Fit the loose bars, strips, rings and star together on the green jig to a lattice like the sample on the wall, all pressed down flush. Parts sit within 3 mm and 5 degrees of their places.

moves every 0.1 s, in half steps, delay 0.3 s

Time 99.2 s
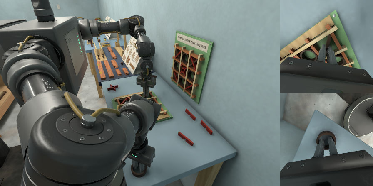C534 R491641329500600500410500543016e474543277 L501636444500600500590500457007e485540497

L497506500
L497504500
hold
hold
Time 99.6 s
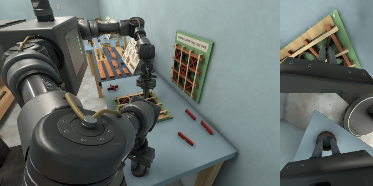C534 R491642329500600500410500544025e474543277 L501639444500600500590500457007e485542496

L497500500
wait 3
R497484500 L497502500500500500511
R497464500
R497448506
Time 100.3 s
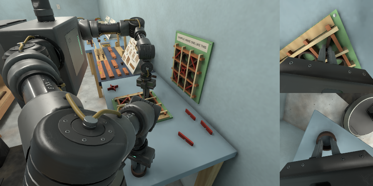C534 R491642329500600500410500544025e474543277 L501639444500600500590500457007e485542496

R496448513 L496498501
R491466534 L497496500
R488488556 L497490500
R484500575e576490571 L497478500
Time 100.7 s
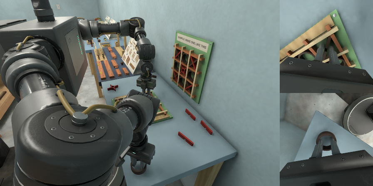C534 R491636329500600501410500544025e473540276 L502639444500600500590500457018e485542496

R482502585 L497466503
R481502589 L499472507500496500500
R478502589 L500484517499492499504
R480502590 L504494544500476497500
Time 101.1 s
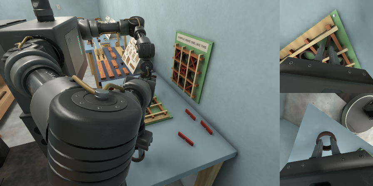C534 R489631339500600501410500544025e481537284 L501636444500600500590500457018e485541497

R481500592 L511498574501462496500
R481500592 L515500601501448496500
R480500590e542500611 L516498613500440494500
R478502589e535498609 L516498619500438494500e464502586
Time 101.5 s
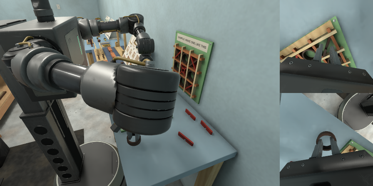C534 R485631357500600500410500544025e496537304 L502632448501600500593499464022e484538502

R480502588 L518498617499438493500e460498585
R480500588 L518498617499438493500
R480502588 L518500617499438493500
R481500589 L519500619499438493500
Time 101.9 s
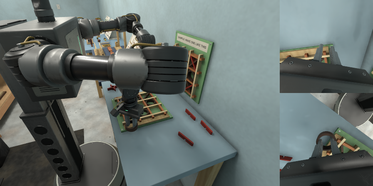C534 R481631377500600500410500544025e506536328 L506632471504600501600496504022e477538520

R481502589 L519502619497438491500
R481500589 L519502619497438491500
R480500585 L516500613496440493500
R483500568 L514498591496452493500e473506527
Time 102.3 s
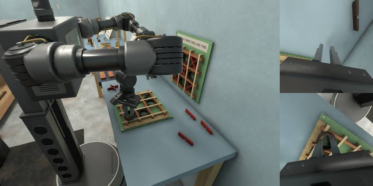C534 R478631395500600500410500544025e508537351 L510631496509600503588491548022e466539537

R487502547e493500538 L509500564497466494500e487502515
R493502524 L503500531500482497500
L500500508
L497500497
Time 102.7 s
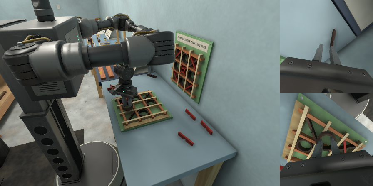C534 R474631412500600500410500544025e506538369 L514631519512599504560490579022e456540548

hold
hold
hold
R497506500 L499516499
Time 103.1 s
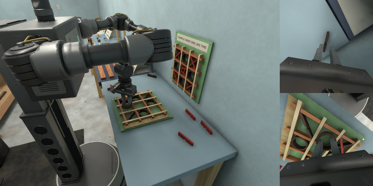C534 R473631415500600500410500544025e506537372 L515631523513599505553489584022e455540550

R496512499 L499530499
R496518499 L499538499
R497518500 L500536500
R497518500 L501530501
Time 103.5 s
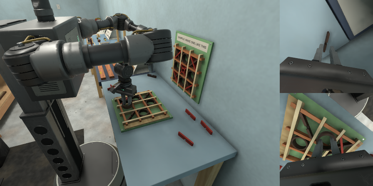C534 R473632416500600500410500544025e506537372 L515632523513599505553489584022e455541549

R497518500 L500524500
R496520499 L499516499
R497522500 L499508499500500500478
R497522500
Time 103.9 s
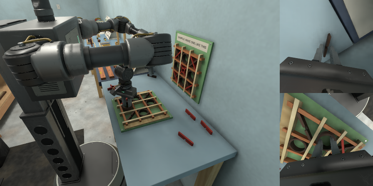C534 R473635416500600500410500544025e506541373 L515639523513599505553489584022e456545548

R497516500
R496508499
R496504499
hold
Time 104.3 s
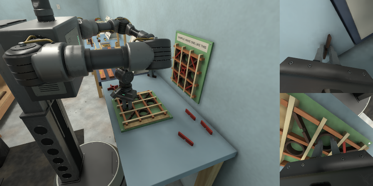C534 R473639416500600500410500544024e506544373 L516642524513599505553489584012e457546548

hold
R496502499500500500492 L494482497
L492464497
L490448493
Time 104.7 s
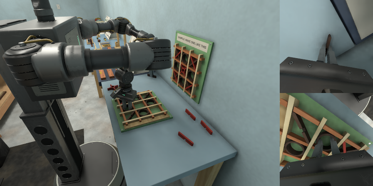C534 R473639416500600500410500544025e506544373 L516641524513599505553489584007e456546548

R497498500 L489446483
R497496500 L492464458500498500500
R499490499 L495488432499498501500e538494462
R499478499 L496500411499498501500e548502449
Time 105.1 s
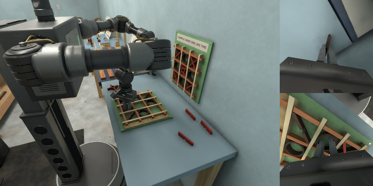C534 R473639415500600500410500544017e506545373 L515635523513599505553489584007e455543549

R499466499 L496502400496498501500e553506445
R501470496500498500500 L495502395496496501500
R514480494501496499506 L495500392
R544496482501490496500 L494504394499498501500e554502427
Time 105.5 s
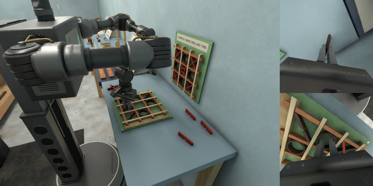C534 R473637416500600501410500544017e506542372 L514630511513599504552490585007e460540545

R578498471501482493500 L496500394497498503500e553488417
R603500460501476490500 L496500394497496503500e549490418
R616498455503474489500 L496498394
R622498456501472487500 L495500395497498500500
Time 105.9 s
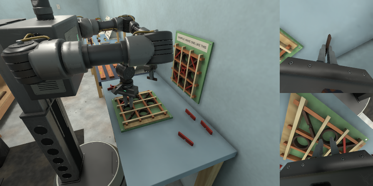C534 R478632414501600501409501541023e507538368 L514631489512599502550492586007e470541533

R622500456501472487500e498488432 L494502397496498501500
R622498458501472487500e496490442 L496502397496496501500e532508413
R623498457500472486500e496498450 L495502395e529490401
R621500454499472487500e497504463 L495498395497496500500e522488400
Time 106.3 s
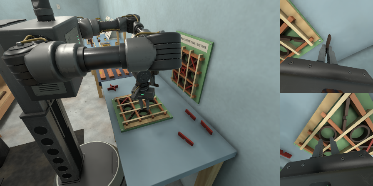C534 R502632406508600503403507523023e508535351 L514631467511599501549494587007e479540516

R622502453499472487500e497506475 L495500395e518502404
R623498457499474487500e499506487 L496500397496498501500e512510404
R623500457497474486500e501510501 L495502395497498503500
R623500457497472486500e503514511 L494500397497496503500
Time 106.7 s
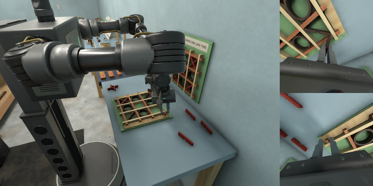C534 R528632397515599506401515503023e507533340 L514631445510600499546496588007e485538498

R619500458499472484500e504518518 L494500400497496500500
R596498467499478487500 L495500418
R565498478497486491500 L496500442497498500500
R531500492497492494500 L496502473
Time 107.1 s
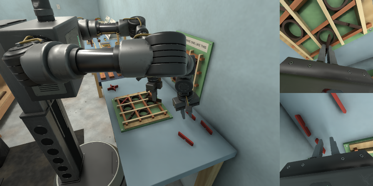C534 R555632388522597508404523484023e507533337 L514631423508600497545499590007e487539478

hold
L496500501
hold
hold
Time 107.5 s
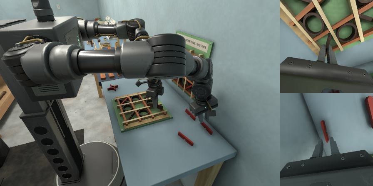C534 R571631382527596510408528472023e507535339 L514631410508600496543500590007e486541466

R496502499
R496502499
R494502497
hold
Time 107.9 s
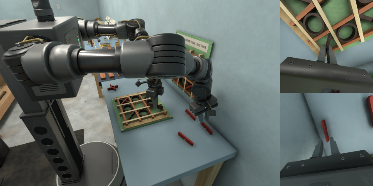C534 R571631383528596510409529472023e507535339 L514631410508600496543501590007e486541466

hold
hold
R499512501 L496508501
R501524504 L497514503503500500500
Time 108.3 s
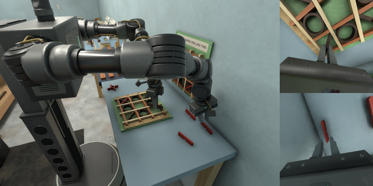C534 R570632382528596510409529472023e507535339 L514631410508600496543501590007e486541466

R503534503 L499518501
R506532503 L497518500
R504530501 L496520501
R501520501 L496520501
R499514501 L496520501
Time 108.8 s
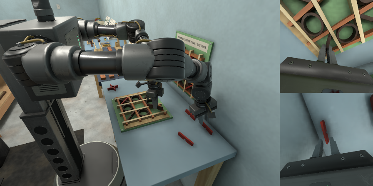C534 R571636383527596510408529472023e508538340 L514633410507600497543500590007e486542465

R499508501500500500478 L497520500
R497504500 L497518500
L497516500
L494508500
